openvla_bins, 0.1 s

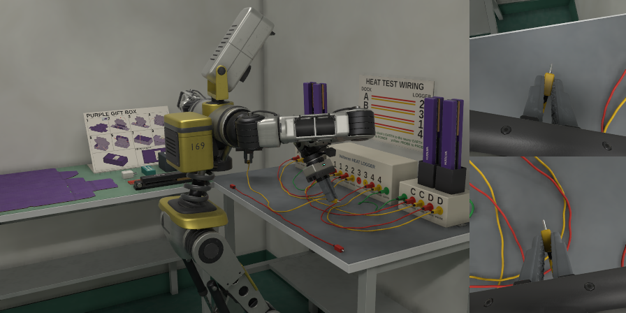R 317 133 1642, 41 91 -12, -64 19 -75, 11. L 59 15 2165, 0 73 69, 100 -3 3, 11. Base. Camera 1401, -3 -97 -23

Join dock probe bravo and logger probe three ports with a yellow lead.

134 122 138 128 114 125 0 139 124 127 129 143 131 0 128 128 128
